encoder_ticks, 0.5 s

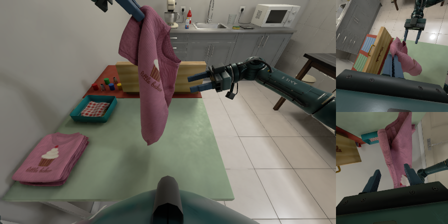R joints 72 45 -69 80 -36 61 -74, 537 -90 1093, 0 96 -28, -100 0 0, 62. L joints 116 40 -75 97 99 -72 -25, 505 72 1308, 53 -52 -67, -83 -17 -53, 3. Torso joints 414. Base. Head 0 43. Camera 112 0 1347, 73 0 -68, 0 -100 0
2869,2556,1268,2960,1633,2747,1212,62,3363,2504,1197,3156,3177,1227,1764,3,414,0,0,2048,2047,2538

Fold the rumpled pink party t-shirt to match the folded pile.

2849,2490,1270,2933,1628,2703,1199,62,3362,2504,1198,3156,3177,1227,1764,3,414,0,0,2048,2047,2538
